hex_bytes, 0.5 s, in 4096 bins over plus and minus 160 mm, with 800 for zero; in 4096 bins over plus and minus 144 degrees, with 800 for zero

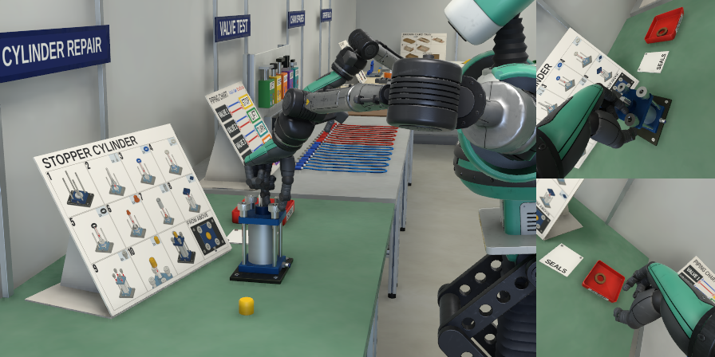R 116 293 1869, 0 100 0, -98 0 21, 22, tips 15 22 124, 15 73 126, 7 44 74, -10 40 66, -21 39 59. L 12 372 1460, 0 100 0, 62 0 -78, 16, tips 15 -25 125, 15 -69 126, 7 -43 73, -10 -42 63, -22 -39 56. Base. Camera 525, 0 22 98, 100 0 0

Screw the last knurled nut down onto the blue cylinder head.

800800800800800800C638008008008008008008008008008008008008008008007FD7FF7FF8018024F5D3C8008008008008008007F480180D80180D81D80A80281C800800800
